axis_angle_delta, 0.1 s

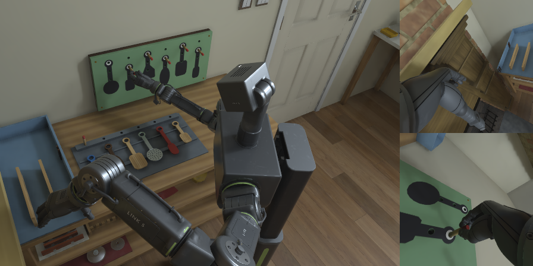R 476 -659 253, 52 -85 4, 77 49 42, 3, tips 13 31 104, 20 45 105, 5 48 105, -9 36 47, -18 35 43. L 505 291 547, 0 0 -100, -100 0 0, 81, tips 13 10 103, 18 -89 104, 3 -90 105, -11 -90 102, -24 -88 86. Base. Camera 281 711 1276, -8 -70 -71, -99 1 10

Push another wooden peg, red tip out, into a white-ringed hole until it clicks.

right position: 0.4 -0.7 0.0; rotation: 0.94 0.31 0.11 0.1; gripper: 0.0; thumb: 0.1 1.1 -0.4; index: -0.1 -0.4 -0.2; middle: 0.0 -0.7 -0.3; ring: 0.0 -0.1 0.0; little: 0.0 0.0 0.1
left position: 0.0 0.0 0.0; rotation: -0.85 -0.52 0.02 0.1
base: 0.0 0.0 0.0
